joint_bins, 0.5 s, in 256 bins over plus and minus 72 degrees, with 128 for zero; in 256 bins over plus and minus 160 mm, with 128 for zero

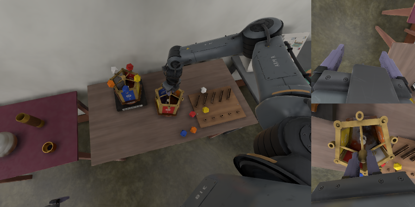R joints 81 59 -114 96 -60 -8 -49, 434 -383 213, 0 -1 -100, -9 -100 1, 22. L joints -10 8 12 111 38 -106 7, 341 399 196, 1 0 -100, 82 -58 0, 94. Torso joints 635. Base. Camera 203 -41 953, 29 -28 -92, -69 -72 0

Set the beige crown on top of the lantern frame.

128 128 128 128 128 128 128 111 128 128 128 128 128 128 128 255 128 128 128 128
